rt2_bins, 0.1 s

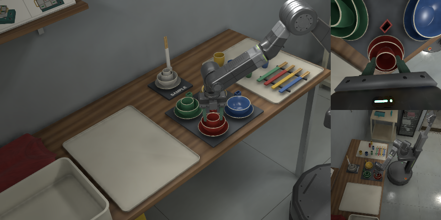R 531 419 82, 0 1 -100, -77 -63 0, 56. Base. Camera -182 1431 1155, 54 -56 -63, -77 -63 -11

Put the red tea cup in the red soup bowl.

0 128 128 128 128 128 130 95 128 128 128
